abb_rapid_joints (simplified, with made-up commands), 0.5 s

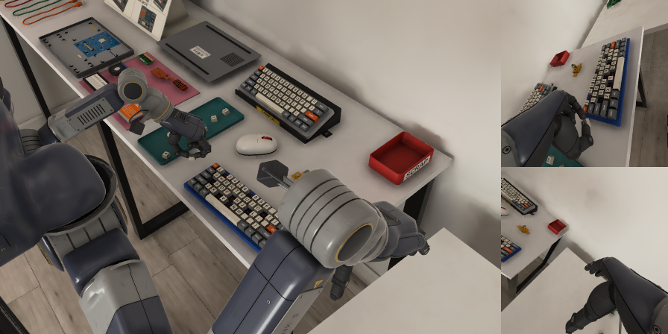R joints 96 76 -39 99 85 -105 -6, 334 -489 366, 0 0 -100, 100 0 0, 96, tips 15 -12 123, 21 106 124, 4 106 125, -13 107 122, -28 104 102. L joints 54 26 -69 103 41 -76 -24, 455 110 62, 0 0 -100, -67 74 0, 4, tips 18 -33 107, 18 -58 108, 7 -45 63, -10 -42 56, -22 -42 51. Torso joints 622. Base. Camera -2 -676 920, 44 55 -71, 74 -67 -5
T_ROB_R: MoveAbsJ [96.4,76.3,-38.6,99.2,85.1,-105.2,-5.6], v10, fine, tool0;
T_ROB_R: g_MoveTo 96.0;
T_ROB_R: Set_thumb [14.9,-12.0,123.1];
T_ROB_R: Set_index [21.1,105.6,124.2];
T_ROB_R: Set_middle [3.9,106.3,125.3];
T_ROB_R: Set_ring [-12.6,106.7,121.6];
T_ROB_R: Set_little [-28.1,104.4,102.2];
T_ROB_L: MoveAbsJ [53.8,25.8,-69.5,102.7,40.7,-76.2,-23.6], v10, fine, tool0;
T_ROB_L: g_MoveTo 3.5;
T_ROB_L: Set_thumb [17.8,-33.1,106.6];
T_ROB_L: Set_index [18.3,-58.3,108.0];
T_ROB_L: Set_middle [6.5,-45.1,62.6];
T_ROB_L: Set_ring [-9.9,-42.1,56.2];
T_ROB_L: Set_little [-21.9,-41.6,50.8];
Set_torso [621.5];
Set_base [0.0,0.0,0.0];

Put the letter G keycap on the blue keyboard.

T_ROB_R: MoveAbsJ [96.4,76.3,-38.6,99.3,85.1,-105.2,-5.6], v10, fine, tool0;
T_ROB_L: MoveAbsJ [16.4,26.2,-65.4,99.0,-0.6,-81.8,43.3], v300, fine, tool0;
T_ROB_L: g_MoveTo 0.0;
T_ROB_L: Set_thumb [17.9,-39.2,103.4];
T_ROB_L: Set_index [19.4,-51.7,104.7];
T_ROB_L: Set_middle [6.5,-44.3,63.1];
T_ROB_L: Set_ring [-10.4,-41.5,56.9];
T_ROB_L: Set_little [-21.6,-41.6,50.7];
